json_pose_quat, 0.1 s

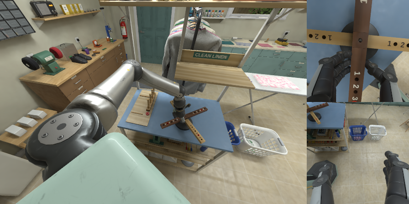R 308 -574 1181, 63 27 -73, 49 -86 11, 126, tips 0 -75 145, 23 74 147, 0 74 147, -23 74 147. L 603 215 935, 22 -7 -97, -41 -91 -3, 28, tips 0 24 145, 23 -22 146, 0 -22 146, -23 -22 147. Base. Head 42 46. Camera 113 52 1614, 52 47 -72, 67 -74 0
{"right": {"position": [0.308, -0.574, 1.181], "rotation": [0.044, -0.894, -0.258, -0.363], "gripper": 0.126, "thumb": [0.000, -0.075, 0.145], "index": [0.023, 0.074, 0.147], "middle": [0.000, 0.074, 0.147], "ring": [-0.023, 0.074, 0.147]}, "left": {"position": [0.603, 0.215, 0.935], "rotation": [0.011, 0.971, -0.208, 0.117], "gripper": 0.028, "thumb": [0.000, 0.024, 0.145], "index": [0.023, -0.022, 0.146], "middle": [0.000, -0.022, 0.146], "ring": [-0.023, -0.022, 0.147]}, "base": [0.000, 0.000, 0.000], "head": [0.733, 0.799]}

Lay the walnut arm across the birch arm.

{"left": {"position": [0.603, 0.214, 0.933], "rotation": [0.012, 0.971, -0.208, 0.119], "gripper": 0.013, "thumb": [0.000, -0.005, 0.132], "index": [0.023, -0.004, 0.141], "middle": [0.000, -0.003, 0.139], "ring": [-0.023, -0.005, 0.141]}, "head": [0.732, 0.800]}
